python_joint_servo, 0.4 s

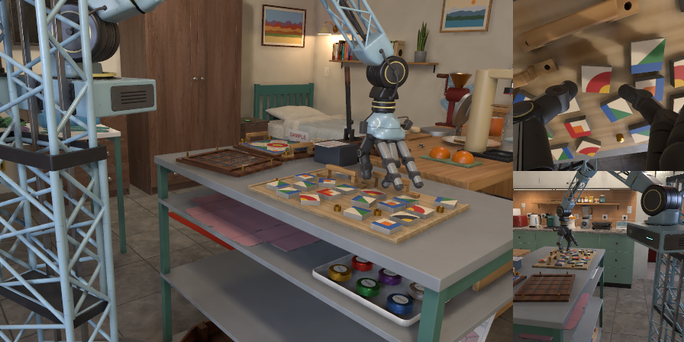R joints 62 54 9 88 -12 39 80, 478 -625 69, 1 0 -100, -61 -79 0, 57, tips 0 -42 176, 30 125 157, 0 39 178, -30 125 157. Torso joints 658. Camera -655 -899 373, 84 48 -26, 50 -86 3
arm.servo_j([1.089, 0.944, 0.161, 1.527, -0.202, 0.680, 1.392])
arm.gripper.move(0.057)
arm.move_thumb(0.000, -0.042, 0.176)
arm.move_index(0.030, 0.125, 0.157)
arm.move_middle(0.000, 0.039, 0.178)
arm.move_ring(-0.030, 0.125, 0.157)
torso.move(0.658)

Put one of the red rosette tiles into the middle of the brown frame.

arm.servo_j([1.077, 0.978, 0.148, 1.526, -0.198, 0.646, 1.403])
arm.move_index(0.030, 0.125, 0.156)
arm.move_middle(0.000, 0.040, 0.178)
arm.move_ring(-0.030, 0.125, 0.156)
